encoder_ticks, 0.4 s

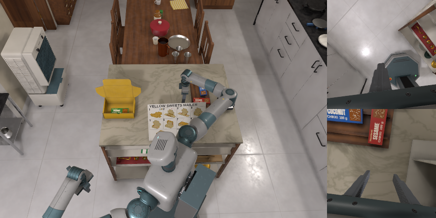R joints 98 107 -103 104 -93 85 -34, 316 -706 115, 0 0 -100, -52 85 0, 72. L joints 94 58 -91 135 93 -90 77, 435 261 185, 0 0 -100, 0 -100 0, 0. Torso joints 748. Base. Camera -131 411 1637, 28 -50 -82, -85 -52 3
3165,3264,878,3232,986,3019,1662,72,3120,2702,1013,3583,3109,1021,2927,0,748,0,0,2048

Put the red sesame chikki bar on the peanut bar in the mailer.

3146,3342,882,3117,988,2998,1479,72,3122,2702,1015,3582,3112,1019,2927,0,746,0,0,2048
